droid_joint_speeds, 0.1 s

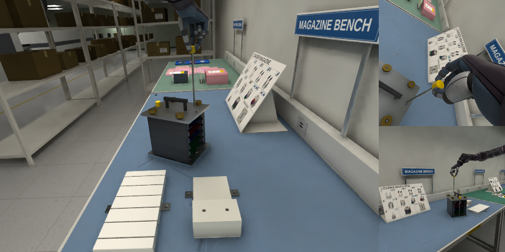R joints 71 50 -79 92 58 -53 34, 589 -191 358, 2 1 -100, 97 26 2, 9, tips 14 32 103, 20 55 105, 3 51 102, -8 34 55, -18 33 50. Torso joints 930. Base. Camera 149 -640 415, 61 66 -43, 71 -70 -6

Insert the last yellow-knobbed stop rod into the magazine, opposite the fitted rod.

[-0.06, 0.01, -0.01, -0.03, -0.03, 0.07, -0.01, 1.00, 0.000, 0.000, 0.000, 0.000, 0.000, 0.000, 0.000, 0.000, 0.000, 0.000, 0.000, 0.000, 0.000, 0.000, 0.000, 0.000, 0.000, 0.000, 0.00]
